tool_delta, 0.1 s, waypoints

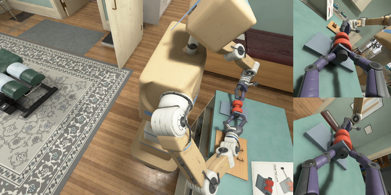R 559 746 376, 54 13 83, 54 -81 -23, 32, tips 0 -24 146, 0 24 147. L 616 745 506, -51 16 -84, -68 -67 29, 32, tips 0 25 146, 0 -24 147. Base. Camera 1656, 2 82 57, 100 -2 0

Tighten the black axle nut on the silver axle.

R500500499500500500475t500509499i500489499 L500500500500500500477t500491499i500511499 B500500500
